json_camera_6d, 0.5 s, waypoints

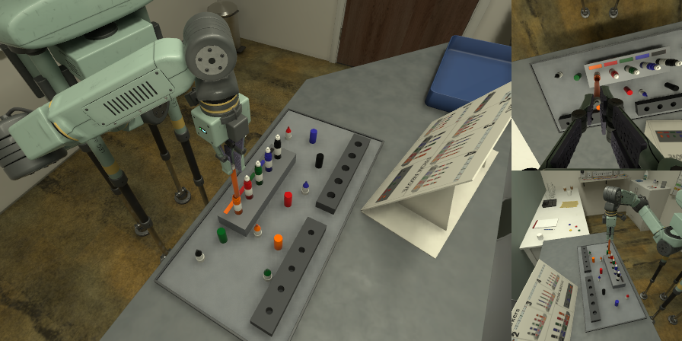R -49 -14 619, 6 63 78, 69 -59 42, 9. Base. Camera 707, -5 -62 -78
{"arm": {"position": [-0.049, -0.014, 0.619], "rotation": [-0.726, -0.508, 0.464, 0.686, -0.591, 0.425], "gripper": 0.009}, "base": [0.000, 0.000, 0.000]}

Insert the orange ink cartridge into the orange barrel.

{"arm": {"position": [-0.050, 0.012, 0.660], "rotation": [-0.725, -0.516, 0.457, 0.687, -0.592, 0.422], "gripper": 0.000}, "base": [0.000, 0.000, 0.000]}
